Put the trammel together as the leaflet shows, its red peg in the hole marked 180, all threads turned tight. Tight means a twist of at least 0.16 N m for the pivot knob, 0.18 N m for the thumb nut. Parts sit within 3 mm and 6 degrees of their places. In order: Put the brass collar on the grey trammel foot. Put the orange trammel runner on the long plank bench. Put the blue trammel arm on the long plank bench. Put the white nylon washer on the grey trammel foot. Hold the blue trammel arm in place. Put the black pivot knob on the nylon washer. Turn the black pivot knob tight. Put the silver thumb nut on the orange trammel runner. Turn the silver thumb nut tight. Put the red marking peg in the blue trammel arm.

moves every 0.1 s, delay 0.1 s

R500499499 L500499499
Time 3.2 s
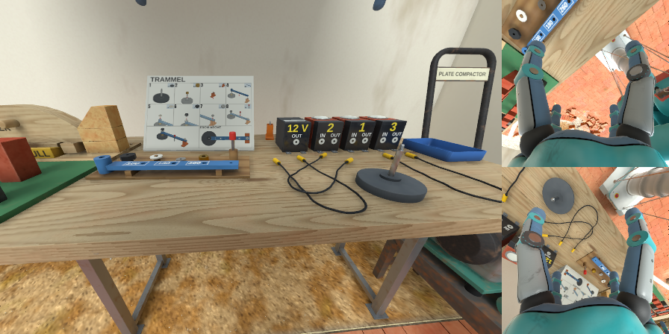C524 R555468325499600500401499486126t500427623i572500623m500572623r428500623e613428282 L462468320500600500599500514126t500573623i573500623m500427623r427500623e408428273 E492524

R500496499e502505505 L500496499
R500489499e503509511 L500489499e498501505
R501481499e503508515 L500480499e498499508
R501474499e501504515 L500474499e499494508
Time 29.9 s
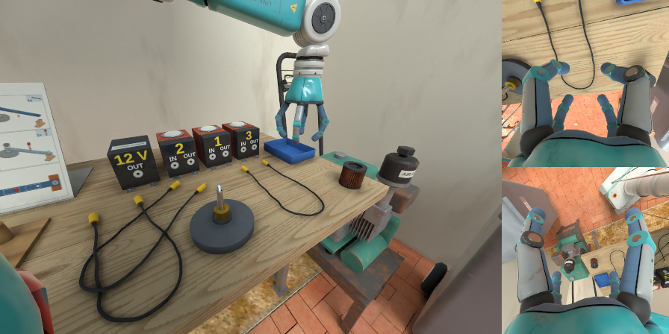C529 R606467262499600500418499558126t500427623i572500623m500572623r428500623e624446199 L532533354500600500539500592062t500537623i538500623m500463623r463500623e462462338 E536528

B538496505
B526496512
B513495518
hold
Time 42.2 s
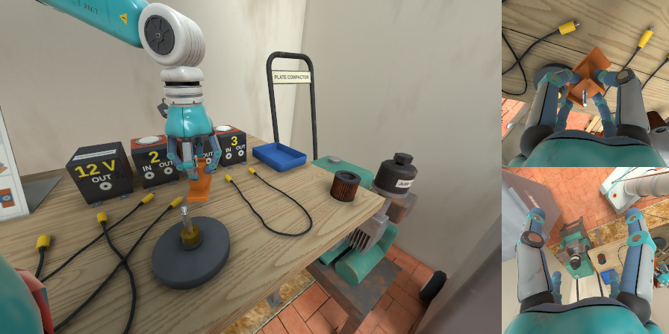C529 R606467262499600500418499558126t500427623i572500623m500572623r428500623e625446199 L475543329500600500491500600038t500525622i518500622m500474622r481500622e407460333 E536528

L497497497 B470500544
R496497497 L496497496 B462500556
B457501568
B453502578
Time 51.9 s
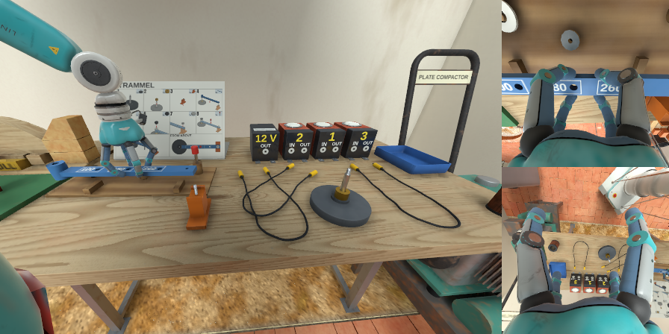C528 R606467262499600500418499558126t500427623i572500623m500572623r428500623e625446200 L429547347500600500574500568042t500527622i527500622m500472622r472500622e380453310 E536528

L524445492500535502500
L530452491500543503500
L532459492500547503500
L535464491501549502500
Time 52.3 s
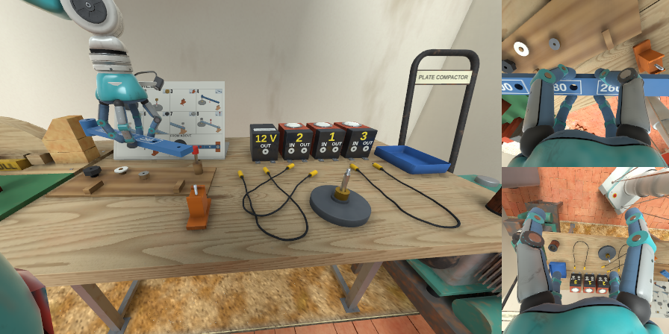C528 R606467262499600500418499558126t500427623i572500623m500572623r428500623e625446200 L441527344498600501599502514042t500527622i527500622m500472622r472500622e381450310 E536528

L537467490502549502500
L540470488502549501500e520497520
L542473488501549501500e524494522
L544477489502549501500
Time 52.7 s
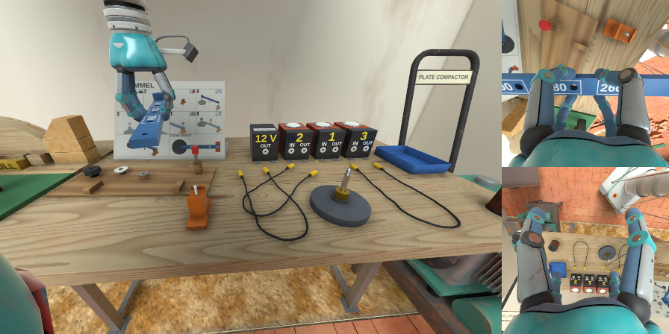C528 R606467262499600500418499558126t500427623i572500623m500572623r428500623e625446200 L458514340499600506583504444042t500527622i527500622m500472622r472500622e389449318 E536528

L545482488502549500500
L547487487502549499500
L548492487502549499500
L548500488502549499500
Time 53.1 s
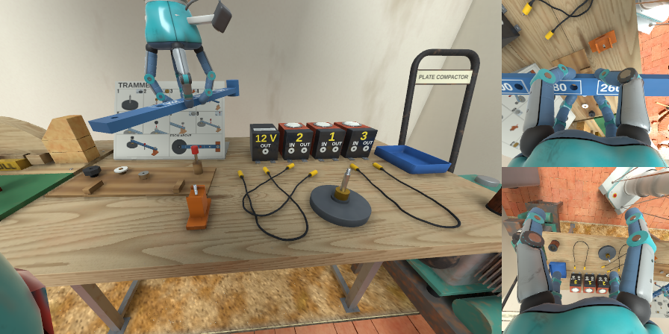C528 R606467262499600500418499558126t500427623i572500623m500572623r428500623e625446200 L478509334504600507525506403042t500527622i527500622m500472622r472500622e403449329 E536528

L547507488502549498500e540504520
L546516488501548498500
L543524488501546498500
L535535489501536498500
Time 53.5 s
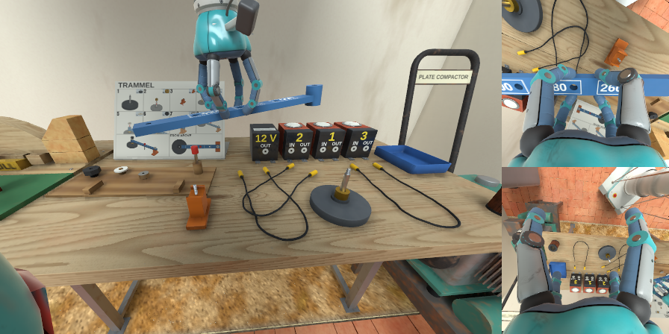C528 R606467262499600500418499558126t500427623i572500623m500572623r428500623e625446200 L498517329510599503456508411042t500527622i527500622m500472622r472500622e421453337 E536528

L527541492500524498500
L514535496500512499500
L504524498501504499500
L499512499
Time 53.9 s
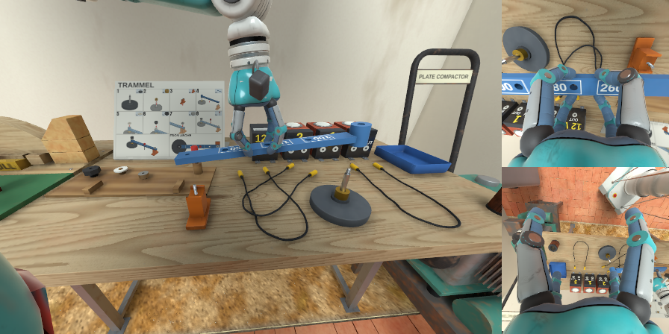C528 R606467262499600500418499558126t500427623i572500623m500572623r428500623e625446200 L506532327511599501436508424042t500527622i527500622m500472622r472500622e429462341 E536528

L499502499500500499500
hold
hold
L499506499500500498500e498502500
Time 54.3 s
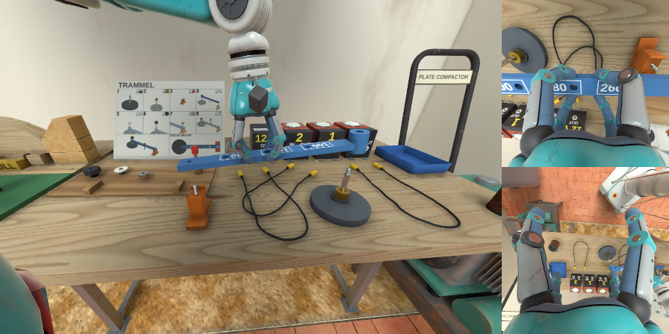C528 R606467262499600500418499558126t500427623i572500623m500572623r428500623e625446200 L506533327512599501436509424042t500527622i527500622m500472622r472500622e429463341 E536528

L499514498500500496500e497507500
L499518498e497509501
L499516499500500498500
L500508499
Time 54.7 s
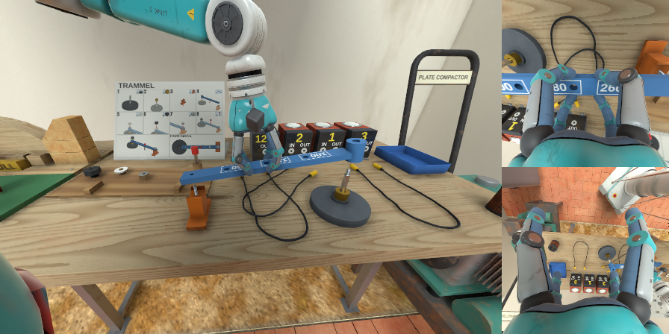C528 R606468262499600500418499558126t500427623i572500623m500572623r428500623e625447200 L506542327515599501436511424042t500527622i527500622m500472622r472500622e429467341 E536528

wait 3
L499498500
Lt500476488i464499478m501535480r537499478
L499499499i464499478m501535480r537499478
L499500499i464499478m501535480r537499478
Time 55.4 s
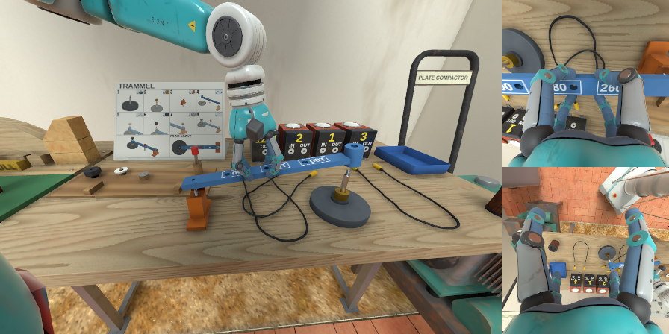C528 R606468262499600500418499558126t500427623i572500623m500572623r428500623e625447200 L506543327515599501436511424042t500527622i527500622m500472622r472500622e429468341 E536528

L500501499i464499478m501535480r537499478
L500501499i464499478m501535480r537499478
L499501499i464499478m501535480r537499477
L499501499i464499478m502535480r537499477
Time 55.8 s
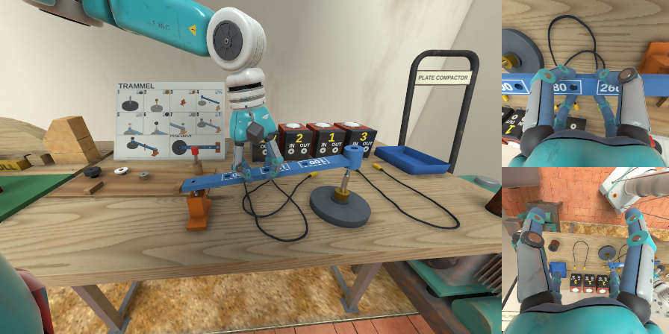C528 R606468262499600500418499558126t500427623i572500623m500572623r428500623e625447200 L506544327515599501436511424042t500527622i527500622m500472622r472500622e429468341 E536528

L499500499i464499478m502535480r537499477
L499499499i464499478m502535480r537499478
L499500499i464499478m502535480r537499478
L499501499500500501500i464499478m502535480r537499477
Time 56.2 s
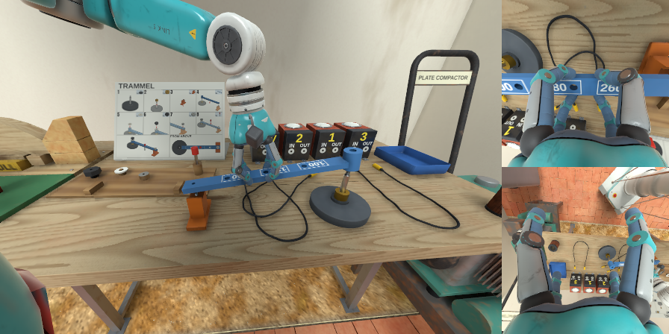C528 R606468262499600500418499558126t500427623i572500623m500572623r428500623e625447200 L506545327515599501436511424042t500527622i527500622m500472622r472500622e429469341 E536528

L499501499500500502500i464499478m502535480r537499477
L500501500500500502500i464499478m502535480r537499477
L500501500500500502500i464499478m502535480r537499477
L500501499500500502500i464498478m502535480r537498477
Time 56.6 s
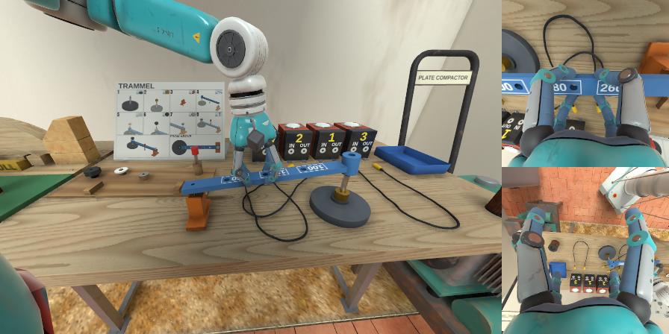C528 R606468262499600500418499558126t500427623i572500623m500572623r428500623e625447200 L505546327512599501436508424042t500527622i527500622m500472622r472500622e431470342 E536528

L500501499500500502500i464498478m502535480r537498477
L500502499500500503500i464498478m502535480r537498477
L500502499500500503500i464498478m502535480r537498477
L500503499500500503500i464498478m502535480r537498477
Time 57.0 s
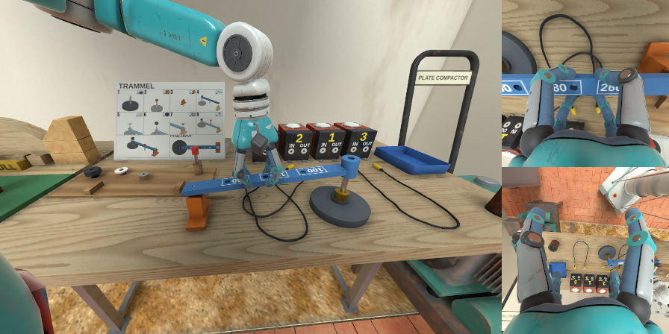C528 R606468262499600500418499558126t500427623i572500623m500572623r428500623e625447200 L506548327508600501436506424042t500527622i527500622m500472622r472500622e434471342 E536528

L501502500500500503500i464498478m502535480r537498477
L500502500500500503500i464498478m502535480r537498477
L500502499i464498478m502535480r537498477
L500503499i464498478m502535480r537498477
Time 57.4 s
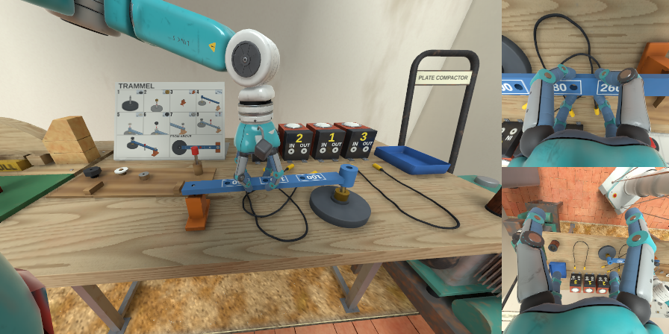C528 R606468262499600500418499558126t500427623i572500623m500572623r428500623e625447200 L506550327503600500435502424042t500527622i527500622m500472622r472500622e437472342 E536528

L500503499i464498478m502535480r537498477
L500503499i464498478m502535480r537498477
L500502499i464498478m502535480r537498477
L500501500i464498478m502535480r537498477
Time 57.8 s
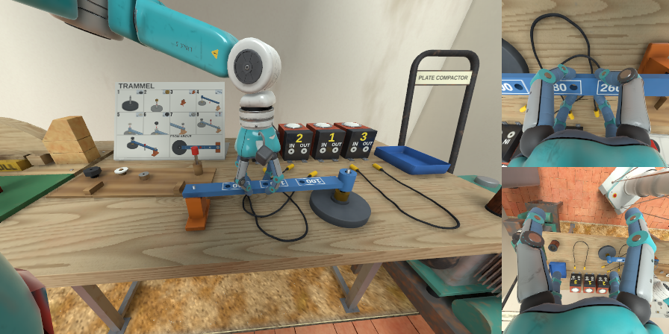C528 R606468262499600500418499558126t500427623i572500623m500572623r428500623e625447200 L506552327503600500435502424042t500527622i527500622m500472622r472500622e437473342 E536528

L500501500i464498478m502535480r537498477
L500501499i464498478m502535480r537498477
L500500499500499500500i464498478m502535480r537498477
L500500499i464498478m502535480r537498477
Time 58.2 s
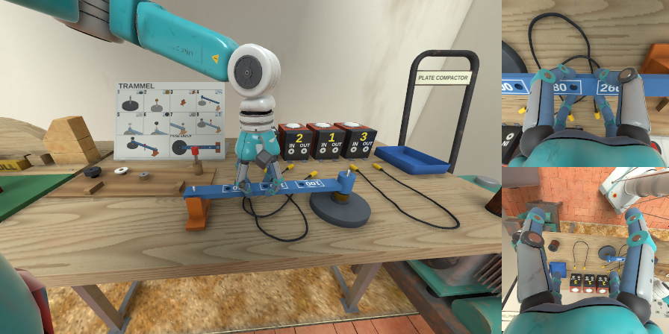C528 R606468262499600500418499558126t500427623i572500623m500572623r428500623e625447200 L506553327503600500435502424042t500527622i527500622m500472622r472500622e437474342 E536528

L499500500i464498478m502535480r537498477
Li464498478m502535480r537498477
L500498500i464498478m502535480r537498477
Li464498478m502535480r537498477
Li464498478m502535480r537498477
Li464498478m502535480r537498477
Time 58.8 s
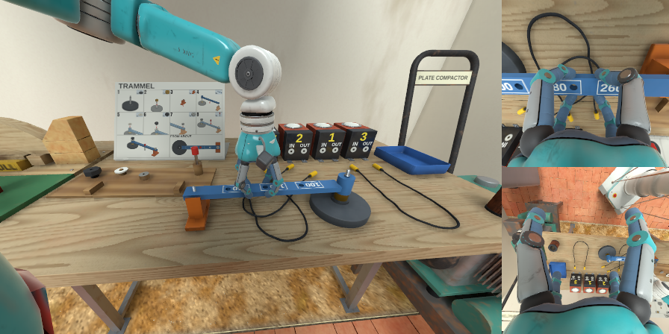C528 R606468262499600500418499558126t500427623i572500623m500572623r428500623e625447200 L506554327503600500436502424042t500527622i527500622m500472622r472500622e438474342 E536528

Li464498478m503535479r537498477
Li464498478m503535479r537498477
Lt500487495i480499491m502520492r521499491
Lt500499500i499500500m500501500r501500500
L499497499t500501500i501500500m500499500r499500500
L499497499t500502500i502500500m500498500r498500500
L499493499t500503500i503500500m500497500r497500500
L499486499t500505500i506500500m500496500r495500500
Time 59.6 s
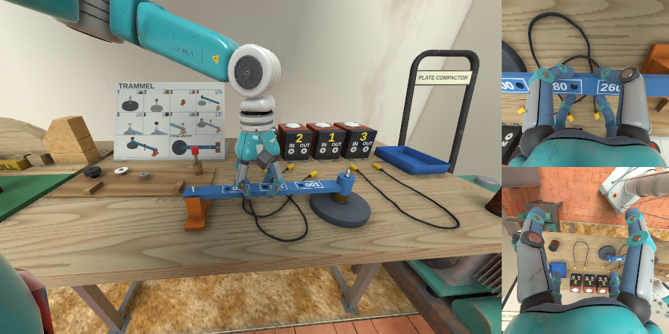C528 R606468262499600500418499558126t500427623i572500623m500572623r428500623e625447200 L506553327503600500436502423049t500531622i531500623m500468623r468500623e437473342 E536528

L498476500t500506500i506500500m500495500r495500500
L495468501t500504500i504500500m500497500
L486461504
L475456509
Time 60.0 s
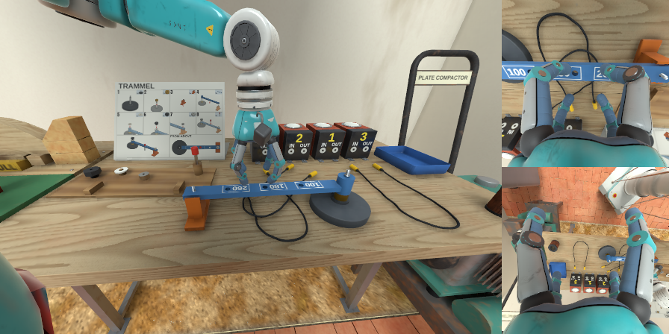C528 R606468262499600500418499558126t500427623i572500623m500572623r428500623e625447200 L503540328504600500436502423058t500536622i536500623m500464623r464500623e432466342 E536528

L463459513
L455466516500498501500
L449474518500493501500
L446481520500485501500
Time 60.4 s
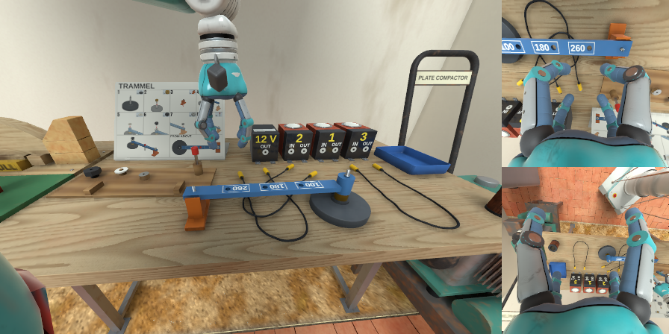C528 R606468262499600500418499558126t500427623i572500623m500572623r428500623e625447200 L485525335503600501440502420058t500536622i536500623m500464623r464500623e412457335 E536528

L445488520500478501500
L444492520500474501500
L444496520499472501500
L444499520499470500500
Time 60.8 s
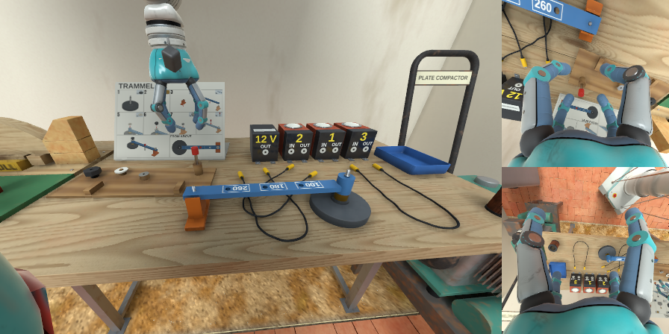C528 R606468262499600500418499558126t500427623i572500623m500572623r428500623e625447200 L461522344502600501472501404058t500536622i536500623m500464623r464500623e392453322 E536528

L444501520500470500500
L443503521500471501500
L445506521500471501500
L445509520499471501500
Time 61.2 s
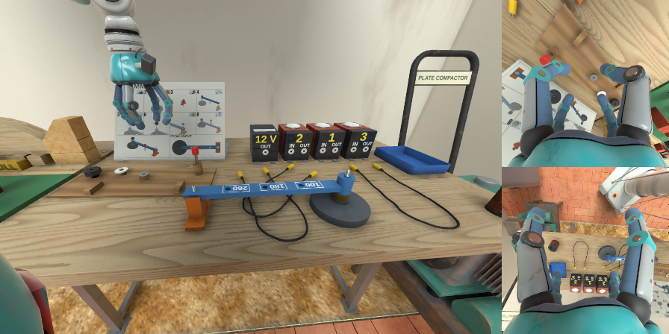C528 R606468262499600500418499558126t500427623i572500623m500572623r428500623e625447200 L437524354501600501516501401058t500536622i536500623m500464623r464500623e381450310 E536528

L446513520499471501500
L446516520500472500500
L449522519500476500500
L452529517500482500500
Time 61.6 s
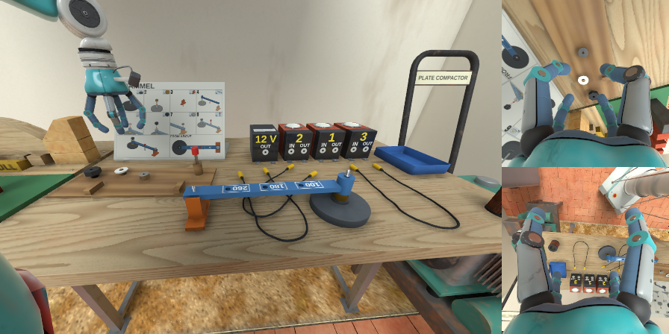C528 R606468262499600500418499558126t500427623i572500623m500572623r428500623e625447200 L414532362501600500554499416058t500536622i536500623m500464623r464500623e378449305 E536528

L461536515500490500500
L470541511500496500500
L481538507
L491529503
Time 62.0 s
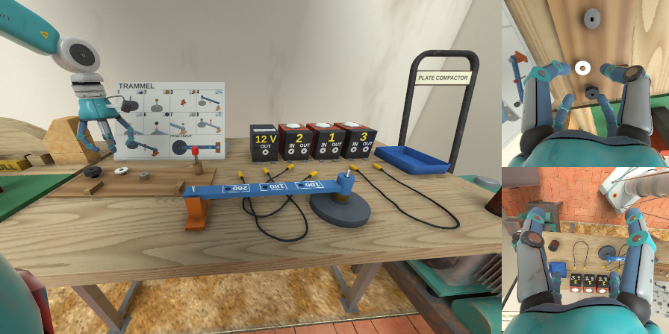C528 R606468262499600500418499558126t500427623i572500623m500572623r428500623e625447200 L401548367501600499561499421058t500536622i536500623m500464623r464500623e380454310 E536528

L498517500
L500507499
hold
hold
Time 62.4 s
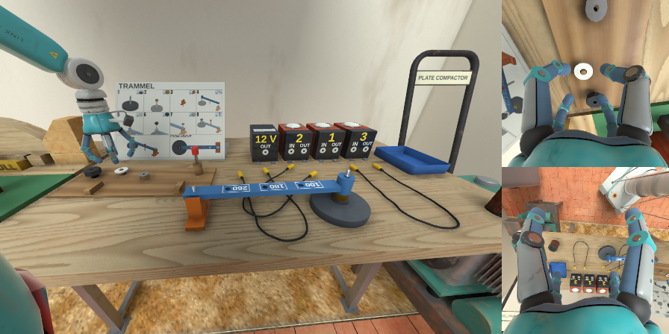C528 R606468262499600500418499558126t500427623i572500623m500572623r428500623e625447200 L400553367501600500561499421058t500536622i536500623m500464623r464500623e381456312 E536528

hold
L500503500500497500500i498500500m500501500r501500500
L500510501500494500500t500493499i488500498m500512498r512500498
L500518501500494500500t500498500i497500500m500503500r503500500
L499522501500495501500t500493499i490500498m500510498r510500498
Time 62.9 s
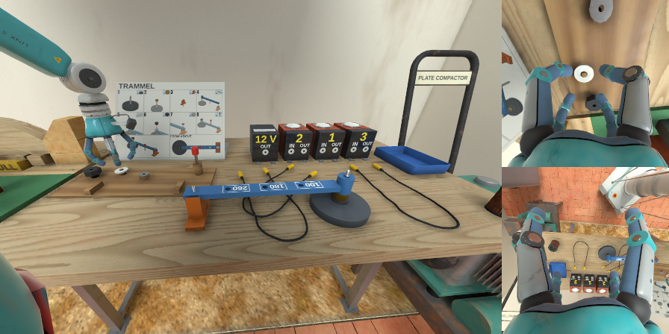C528 R606468262499600500418499558126t500427623i572500623m500572623r428500623e625447200 L400558368501600500566499425048t500532622i530500622m500470622r470500622e382458314 E536528

L500519501t500484495i478500491m500522491r522500491
L499514500500499500500t500500501i503500501m500497501r498500501
L500507499
Lt500509503i515500505m500485505r486500505
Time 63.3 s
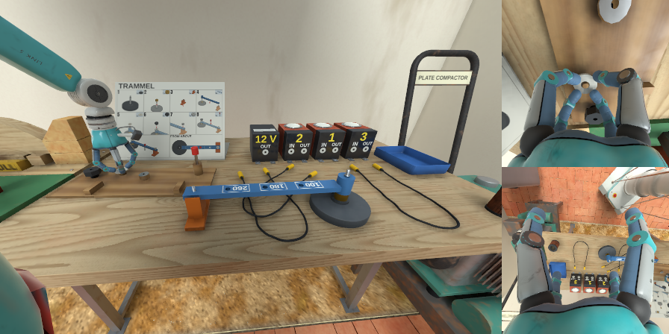C528 R606468262499600500418499558126t500427623i572500623m500572623r428500623e625447200 L400564368500600500568500427039t500528622i524500621m500476621r476500621e383461317 E536528

Li509500502r491500502
Li503500500
Lt500496500i495500500m500504500r505500500
Lt500495500i495500500m500505500r505500500
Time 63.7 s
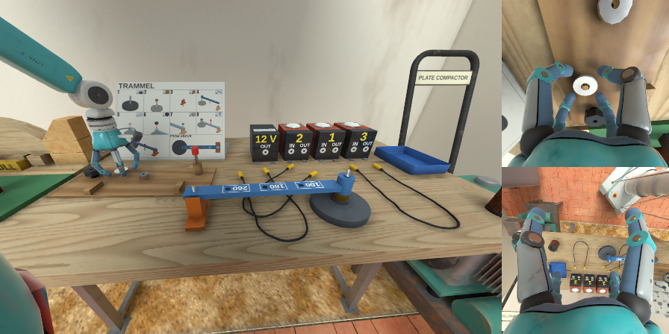C528 R606468262499600500418499558126t500427623i572500623m500572623r428500623e625447200 L400565368500600500568500427049t500531623i531500623m500468623r468500623e383461317 E536528

Lt500495500i495500500m500505500r505500500
Lt500495500i495500500m500505500r505500500
Lt500495500i495500500m500505500r505500500
Lt500495500i495500500m500505500r505500500
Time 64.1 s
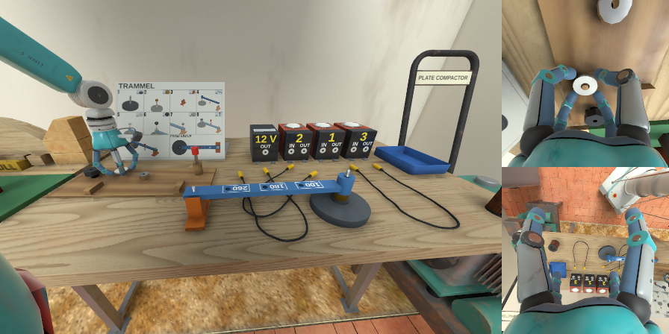C528 R606468262499600500418499558126t500427623i572500623m500572623r428500623e625447200 L400565368500600500568500427036t500524623i525500623m500475623r475500623e383461317 E536528

Lt500495500i495500500m500505500r505500500
L499499500t500497500i495500500m500503500r505500500
Lt500498499i496500498m500505498r504500498
Lt500493496i490500495m500511495r510500495
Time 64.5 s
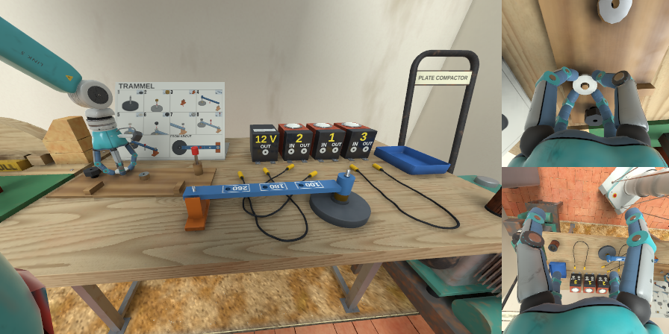C528 R606468262499600500418499558126t500427623i572500623m500572623r428500623e625447200 L400564368500600500568500427032t500522624i522500624m500477624r478500624e383461317 E536528

Lt500489494i484500492m500517492r516500492
Lt500489495i484500493r516500493
L500497499m500516493
L500489499
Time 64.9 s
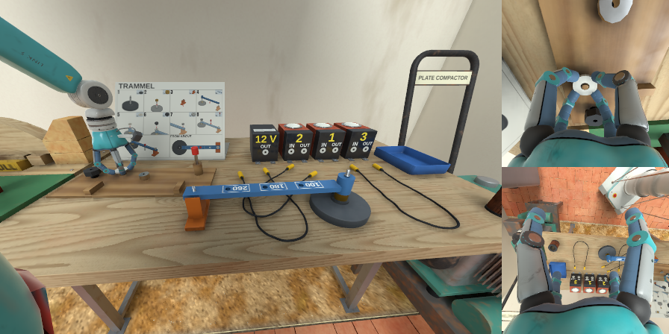C528 R606468262499600500418499558126t500427623i572500623m500572623r428500623e625447200 L400564368500600499568500427029t500521622i521500622m500478623r479500622e383461317 E536528

L500478500
L504465498
L511455497
L524452493500501500500
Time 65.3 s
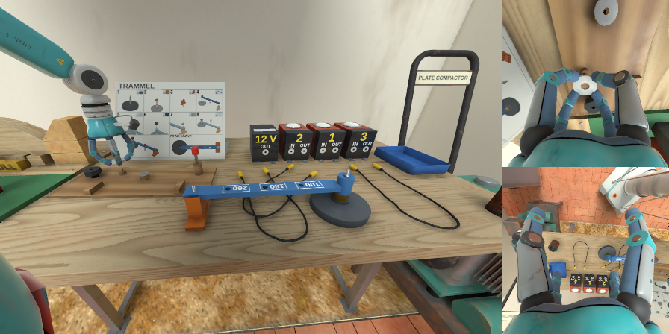C528 R606468262499600500418499558126t500427623i572500623m500572623r428500623e625447200 L402551368500600500568500427029t500521622i521500622m500478623r479500622e381455312 E536528

L537455490500503500500
L546461489500504500500
L550466488500505500500
L553471487500506500500
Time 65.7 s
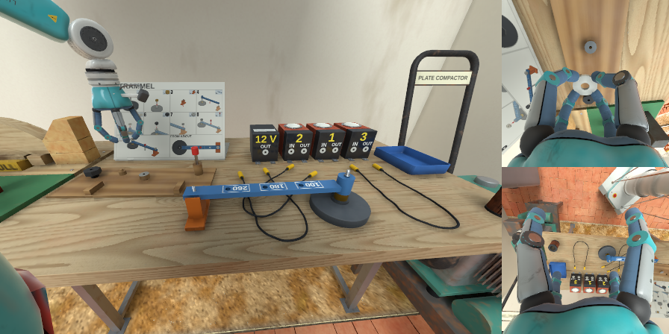C528 R606468262499600500418499558126t500427623i572500623m500572623r428500623e625447200 L421534363500600500564500423029t500521622i521500622m500478623r479500622e380451309 E536528

L555474486500507500500
L556477486500508500500
L557479486500508500500
L557480486500508500500e525504526
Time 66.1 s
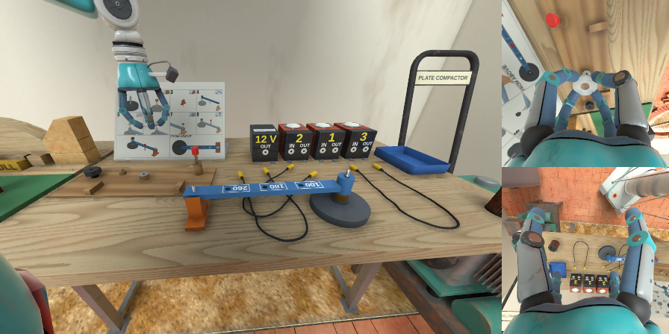C528 R606468262499600500418499558126t500427623i572500623m500572623r428500623e625447200 L445524357500600500555500416029t500521622i521500622m500478623r479500622e386454317 E536528

L557482487500508500500
L558483486500508499500
L559484486500508499500
L558485486500508500500
